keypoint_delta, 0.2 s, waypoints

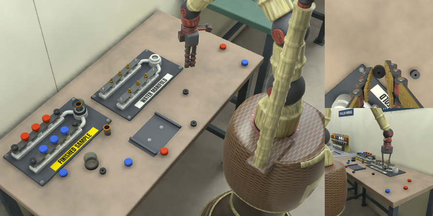R 109 1324 1421, 1 100 0, 26 0 -97, 24. Base. Camera 2297, 0 76 66, 100 0 0

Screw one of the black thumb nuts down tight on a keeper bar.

R445492510506500478492500522 B500500500
